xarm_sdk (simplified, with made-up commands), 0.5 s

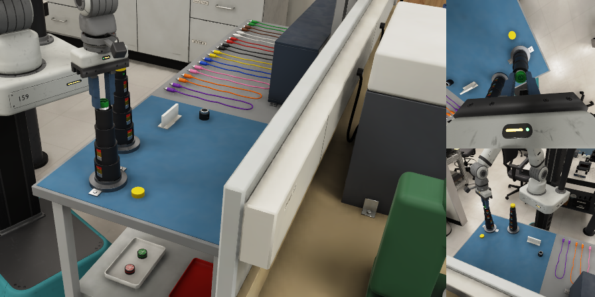R 536 -34 217, 1 0 -100, -7 -100 0, 23. Base. Camera 1400 -607 732, -56 64 -52, 72 69 6
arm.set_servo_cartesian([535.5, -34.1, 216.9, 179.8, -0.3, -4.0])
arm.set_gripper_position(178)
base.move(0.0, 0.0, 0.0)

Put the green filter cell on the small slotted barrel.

arm.set_servo_cartesian([535.6, -34.1, 216.7, 179.8, -0.3, -4.0])
arm.set_gripper_position(255)
base.move(-0.1, 0.0, 0.0)
